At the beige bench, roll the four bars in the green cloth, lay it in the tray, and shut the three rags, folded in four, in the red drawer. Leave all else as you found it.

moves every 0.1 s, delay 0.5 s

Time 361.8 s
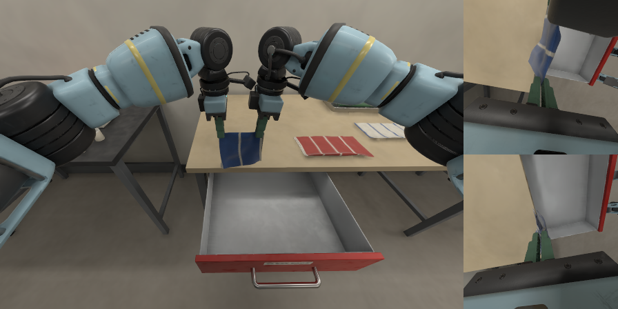C543 R520569347492600500500500400005e581528296 L491569347506600500500500400005e429530298 E500543

hold
hold
hold
hold
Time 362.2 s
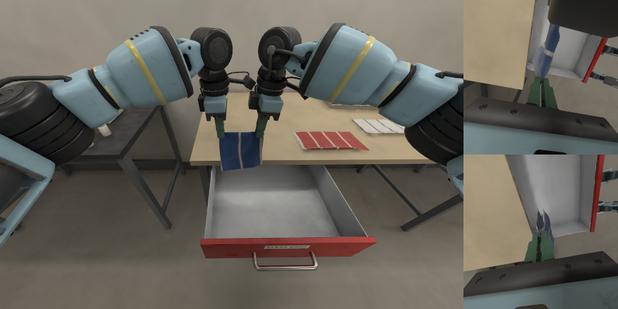C543 R520569347492600500500500400005e581528297 L491569347505600500500500400005e429530299 E500543

hold
hold
hold
hold
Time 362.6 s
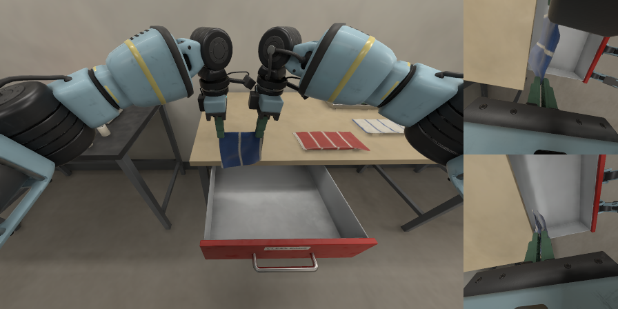C543 R520569347492600500500500400005e581528297 L491569347506600500500500400005e429530299 E500543

hold
hold
hold
hold
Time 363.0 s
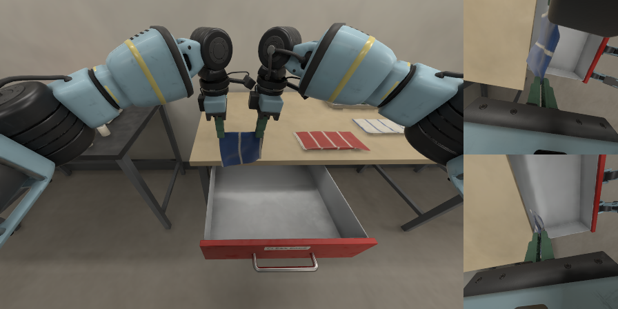C543 R520569347492600500500500400005e581528297 L491569347505600500500500400005e429530299 E500543

hold
hold
hold
hold
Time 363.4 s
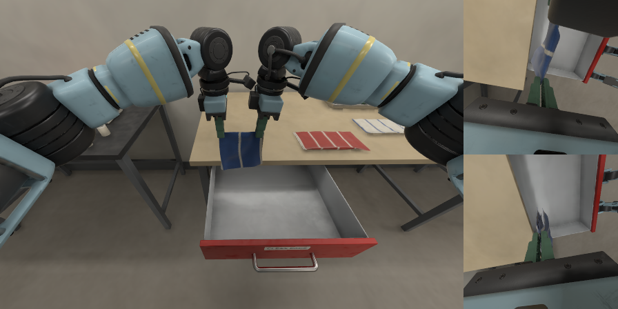C543 R520569347492600500500500400005e581528297 L491569347505600500500500400005e429530299 E500543

hold
hold
hold
hold
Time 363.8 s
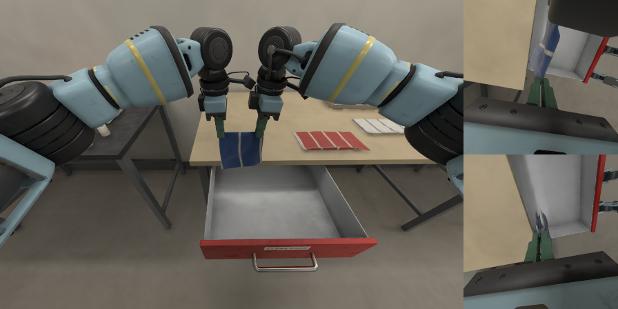C543 R520569347492600500500500400005e581528297 L491569347505600500500500400005e429530299 E500543

hold
hold
hold
hold
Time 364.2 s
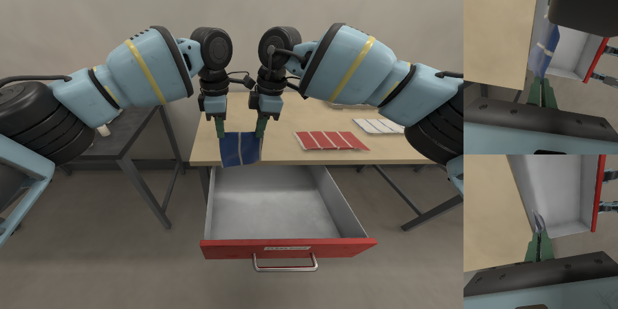C543 R520569347492600500500500400005e581528297 L491569347505600500500500400005e429530299 E500543

hold
hold
hold
R500501500 L500501500
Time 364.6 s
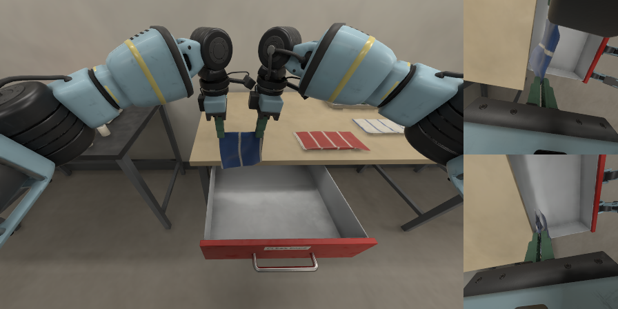C543 R520569347492600500500500400005e581528297 L491569347505600500500500400005e429530299 E500543

R500505501501500500500 L500505501501500500500
R500511501502500501500 L500511501501500501500
R500520502502500502500 L499520502502500502500
R500527503503500502500 L500527503504500503500
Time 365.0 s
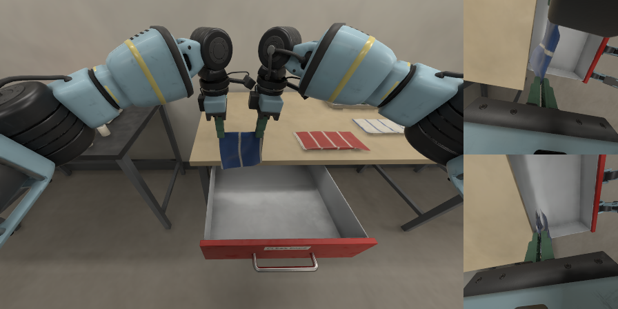C543 R520569347492600500500500400005e581528297 L491569347505600500500500400005e429530299 E500543

R500532504504499503500 L500532503504499503500
R500533504505499503500 L500533504505499503500
R500534505507500503500 L499534505506500504500
R499533507508500504500 L499533506508500504500e498511500
